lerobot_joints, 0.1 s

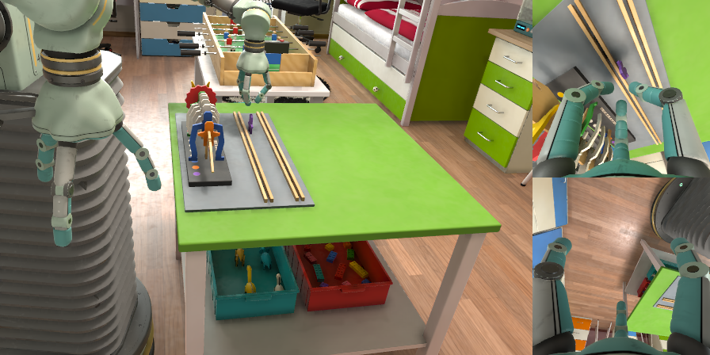R joints -2 128 -9 117 -80 77 85, 335 -455 318, 0 0 -100, 0 100 0, 142, tips 0 -82 147, 71 41 147, -71 41 147. L joints 92 59 -106 88 -115 89 17, 505 412 124, 0 0 -100, 97 25 0, 26, tips 0 21 146, 18 -10 146, -18 -10 147. Torso joints 291. Base. Camera 538 -944 650, 2 86 -51, 100 2 9
{"right_j1.pos": -1.6, "right_j2.pos": 128.2, "right_j3.pos": -9.2, "right_j4.pos": 116.8, "right_j5.pos": -79.6, "right_j6.pos": 77.0, "right_j7.pos": 85.2, "right_grip.pos": 100, "right_thumb_x.pos": 0.0, "right_thumb_y.pos": -81.8, "right_thumb_z.pos": 146.7, "right_index_x.pos": 70.7, "right_index_y.pos": 40.8, "right_index_z.pos": 146.7, "right_middle_x.pos": -70.7, "right_middle_y.pos": 40.8, "right_middle_z.pos": 146.7, "left_j1.pos": 91.6, "left_j2.pos": 59.2, "left_j3.pos": -106.2, "left_j4.pos": 88.4, "left_j5.pos": -115.2, "left_j6.pos": 89.2, "left_j7.pos": 17.1, "left_grip.pos": 18, "left_thumb_x.pos": 0.0, "left_thumb_y.pos": 21.1, "left_thumb_z.pos": 146.2, "left_index_x.pos": 17.9, "left_index_y.pos": -10.5, "left_index_z.pos": 146.5, "left_middle_x.pos": -18.2, "left_middle_y.pos": -10.2, "left_middle_z.pos": 146.9, "t1.pos": 290.8, "forward.pos": 0.0, "left.pos": 0.0, "turn_left.pos": 0.0}

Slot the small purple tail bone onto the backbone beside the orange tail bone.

{"right_j1.pos": -1.6, "right_j2.pos": 128.2, "right_j3.pos": -9.3, "right_j4.pos": 116.8, "right_j5.pos": -79.6, "right_j6.pos": 77.0, "right_j7.pos": 85.2, "right_grip.pos": 100, "right_thumb_x.pos": 0.0, "right_thumb_y.pos": -81.8, "right_thumb_z.pos": 146.7, "right_index_x.pos": 70.7, "right_index_y.pos": 40.8, "right_index_z.pos": 146.7, "right_middle_x.pos": -70.7, "right_middle_y.pos": 40.8, "right_middle_z.pos": 146.8, "left_j1.pos": 88.2, "left_j2.pos": 58.8, "left_j3.pos": -105.6, "left_j4.pos": 86.3, "left_j5.pos": -115.3, "left_j6.pos": 86.0, "left_j7.pos": 19.9, "left_grip.pos": 18, "left_thumb_x.pos": 0.0, "left_thumb_y.pos": 20.9, "left_thumb_z.pos": 146.2, "left_index_x.pos": 17.4, "left_index_y.pos": -10.6, "left_index_z.pos": 146.6, "left_middle_x.pos": -17.5, "left_middle_y.pos": -10.4, "left_middle_z.pos": 146.2, "t1.pos": 290.8, "forward.pos": -0.1, "left.pos": 0.2, "turn_left.pos": 0.0}
